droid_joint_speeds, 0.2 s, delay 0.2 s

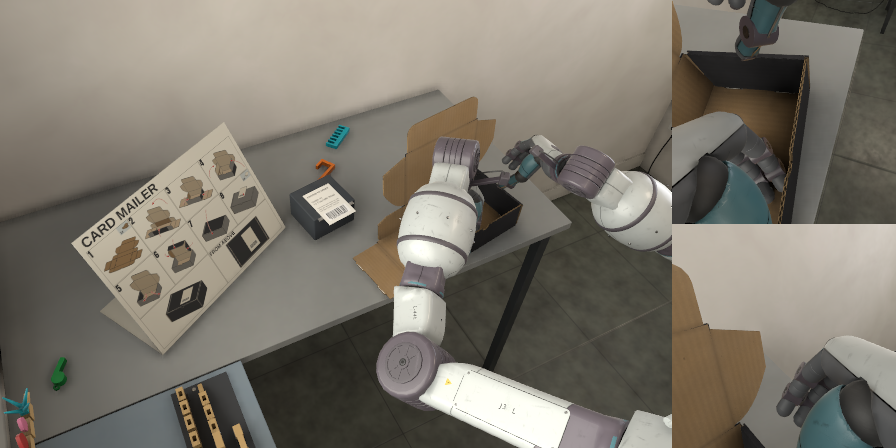R joints 79 20 -41 109 4 -98 95, 845 -41 130, 45 34 -83, 69 -71 9, 53, tips 21 21 153, 30 95 155, 6 95 155. L joints 92 29 -51 85 71 -101 5, 754 111 38, -48 20 -85, -60 63 49, 57, tips 22 -17 153, 30 -96 154, 7 -93 152. Torso joints 362. Base. Camera 91 745 1081, 61 -27 -75, -41 -91 0

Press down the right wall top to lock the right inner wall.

[0.28, 0.13, -0.17, -0.19, 0.63, 0.19, -1.14, 0.55, 0.000, 0.000, 0.000, 0.000, 0.000, 0.000, 0.000, 0.000, 0.000, 0.00, 0.00, 0.00, 0.00, 0.00, 0.00, 0.00, 0.50, 0.000, 0.000, 0.000, 0.000, 0.000, 0.000, 0.000, 0.000, 0.000, 0.001, 0.000, 0.000, 0.00]
